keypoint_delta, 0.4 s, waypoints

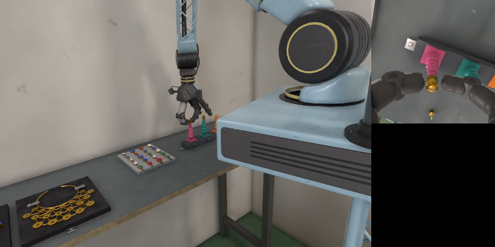R -3 343 1050, -1 100 0, 58 0 82, 20, tips 0 -23 158, 30 125 157, 0 20 160, -30 125 157. Base. Camera 457, -2 31 95, 100 7 0

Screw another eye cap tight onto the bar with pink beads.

R499499500534501496465500507t500499500i500499501m500500500r500500500 B500500500
